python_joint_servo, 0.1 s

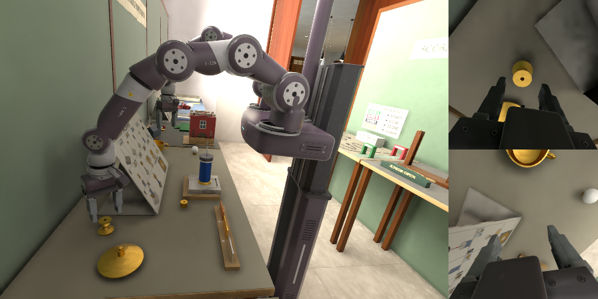R joints 7 35 31 75 0 39 31, 507 -245 204, 0 0 -100, -62 -79 0, 78. L joints 13 62 27 57 0 35 -54, 532 296 70, 0 0 -100, -65 -76 1, 56. Torso joints 830. Base. Camera 221 824 484, -1 -94 -33, -99 -3 11
right.servo_j([0.127, 0.605, 0.546, 1.306, 0.000, 0.681, 0.537])
right.gripper.move(0.078)
left.servo_j([0.225, 1.078, 0.468, 0.987, 0.006, 0.612, -0.944])
left.gripper.move(0.056)
torso.move(0.830)
base.move(0.000, 0.000, 0.000)

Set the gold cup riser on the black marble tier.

left.servo_j([0.219, 1.089, 0.464, 0.976, 0.006, 0.608, -1.033])
